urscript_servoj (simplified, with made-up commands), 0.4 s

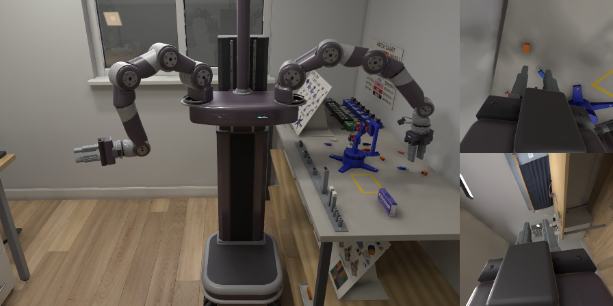R joints 51 58 37 99 18 -103 99, 302 -602 171, 35 -94 0, 8 3 -100, 26. L joints 81 57 29 50 -8 39 -57, 122 712 75, -8 10 -99, 30 -95 -12, 34. Torso joints 782. Base. Camera 1479 -42 725, -91 -1 -42, -1 100 -1
right: servoj([0.8987, 1.0115, 0.6379, 1.7260, 0.3194, -1.7941, 1.7293])
right: rq_move(186)
left: servoj([1.4145, 0.9922, 0.5127, 0.8684, -0.1453, 0.6863, -0.9936])
left: rq_move(163)
set_torso([0.782])
set_base([0.000, 0.000, 0.0000])

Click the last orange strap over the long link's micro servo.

right: servoj([0.8989, 1.0125, 0.6378, 1.7251, 0.3195, -1.7937, 1.7294])
left: servoj([1.4182, 1.2306, 0.3584, 0.6604, -0.0781, 0.7881, -1.0194])
